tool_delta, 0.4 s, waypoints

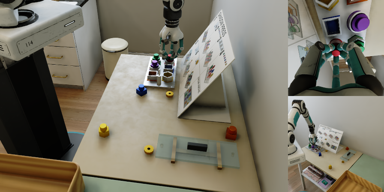R 117 579 1030, 0 100 0, -31 0 95, 22, tips 0 -19 146, 17 -6 147, 11 15 147, -11 16 147, -19 -6 146. Base. Camera 1418, -1 62 78, 100 1 0

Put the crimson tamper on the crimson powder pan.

R507494475500500500513t500493500i507498500m505506500r496505500l493497500 B500500500
